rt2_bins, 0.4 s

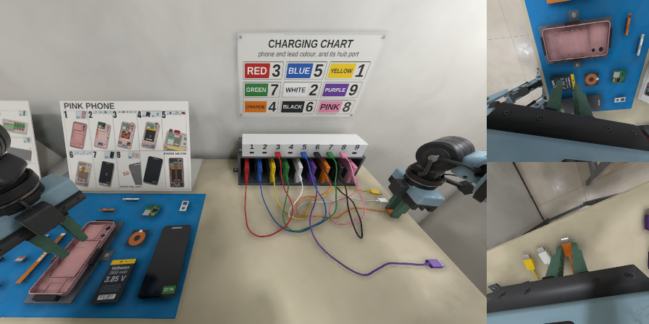R 517 -453 12, -1 -1 -100, -99 17 1, 16. L 364 320 127, 0 0 -100, 94 -34 0, 21. Base. Head 0 37. Camera 217 0 427, 80 0 -61, 0 -100 0

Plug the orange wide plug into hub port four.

0 130 134 165 128 128 143 255 128 128 128 128 128 128 207 128 128 128 128 128
